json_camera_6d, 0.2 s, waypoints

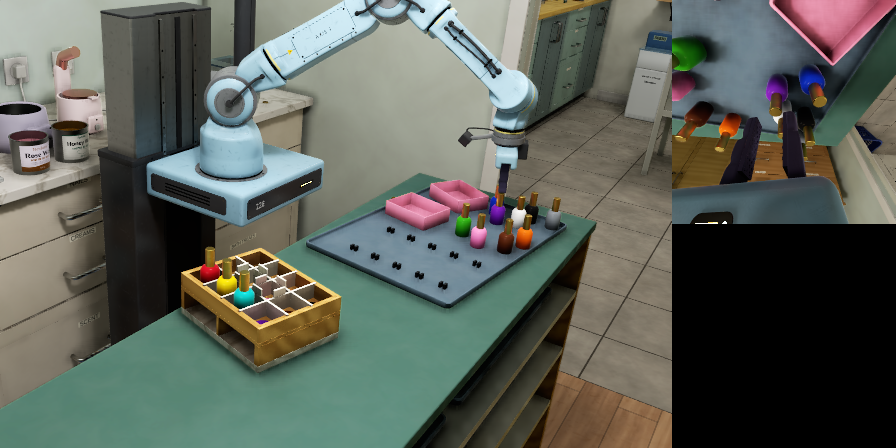R 363 -91 1599, -2 92 40, 21 -38 90, 26. Base. Camera 1524, 7 -91 -41
{"arm": {"position": [0.363, -0.091, 1.599], "rotation": [-0.976, -0.106, 0.188, 0.215, -0.383, 0.898], "gripper": 0.026}, "base": [0.000, 0.000, 0.000]}

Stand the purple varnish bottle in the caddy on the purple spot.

{"arm": {"position": [0.362, -0.076, 1.604], "rotation": [-0.976, -0.106, 0.189, 0.215, -0.383, 0.898], "gripper": 0.026}, "base": [0.000, 0.000, 0.000]}
